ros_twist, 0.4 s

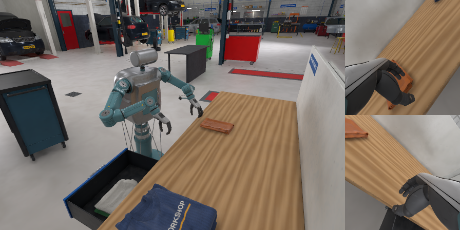R 493 -256 933, 0 0 -100, 100 0 0, 36, tips 15 21 125, 21 72 125, 4 73 125. L 521 120 902, 0 0 -100, -99 11 0, 56, tips 15 -11 124, 21 -82 125, 4 -82 125. Base. Camera 1197 -1131 1623, -52 72 -45, 82 58 -3

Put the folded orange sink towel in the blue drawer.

right_twist: {linear: {x: 0.000, y: 0.000, z: 0.000}, angular: {x: 0.00, y: 0.00, z: 0.00}}
right_gripper: {position: 0.036}
right_thumb: {thumb_x: 0.000, thumb_y: 0.000, thumb_z: 0.000}
right_index: {index_x: 0.000, index_y: 0.000, index_z: 0.000}
right_middle: {middle_x: 0.000, middle_y: 0.000, middle_z: 0.000}
left_twist: {linear: {x: 0.000, y: 0.000, z: 0.000}, angular: {x: 0.00, y: 0.00, z: 0.00}}
left_gripper: {position: 0.056}
left_thumb: {thumb_x: 0.000, thumb_y: 0.000, thumb_z: 0.000}
left_index: {index_x: 0.000, index_y: 0.000, index_z: 0.000}
left_middle: {middle_x: 0.000, middle_y: 0.000, middle_z: 0.000}
cmd_vel: {linear: {x: -0.043, y: 0.007}, angular: {z: 0.255}}
